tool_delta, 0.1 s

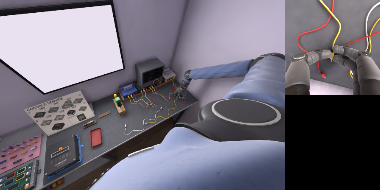R 428 914 676, 7 99 8, -75 0 66, 3, tips 0 -14 159, 15 10 160, -15 12 161. Base. Head -29 52. Camera 926, 0 79 62, 100 0 0

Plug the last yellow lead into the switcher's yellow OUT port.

R497505472500500496498t500506497i500496498m500495498 B500500500 E499500
